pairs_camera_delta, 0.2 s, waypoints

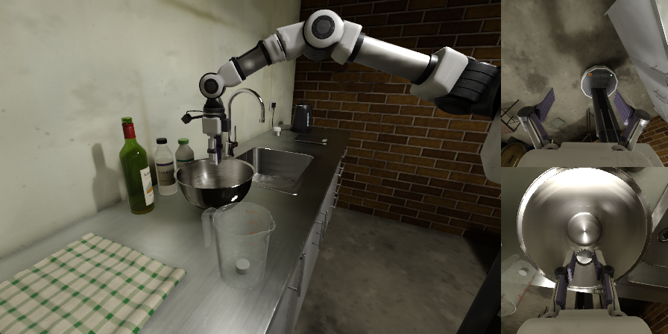R -111 -28 722, -2 93 36, 22 -35 91, 32. L 265 86 -30, -1 93 37, -38 -35 86, 96. Camera 409, 2 -93 -37

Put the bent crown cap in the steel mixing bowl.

R: position x=-2 y=+26 z=+11 rotation rx=+0.0 ry=+0.0 rz=-0.1 grip=-6 | L: position x=+0 y=+0 z=+0 rotation rx=+0.0 ry=+0.0 rz=+0.1
